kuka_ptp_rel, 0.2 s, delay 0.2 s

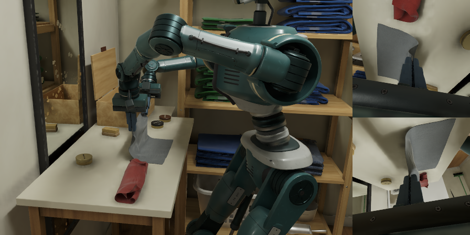R joints 130 111 -140 113 114 -68 107, 326 -362 121, 21 64 -74, -95 31 0, 2. L joints 108 -12 -122 77 -53 52 -37, 399 -153 128, -8 -20 -98, 94 -33 -1, 2. Torso joints 410. Base. Camera 527 1045 542, -22 -93 -30, -97 22 2

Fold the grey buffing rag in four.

R: PTP_REL {A1 -1.92, A2 -6.19, A3 -2.21, A4 -3.81, A5 4.93, A6 4.54, A7 -3.63}
R: GRIP(0.0)
L: PTP_REL {A1 -3.58, A2 -1.09, A3 1.10, A4 -5.96, A5 -1.94, A6 1.99, A7 -2.56}
L: GRIP(0.4)
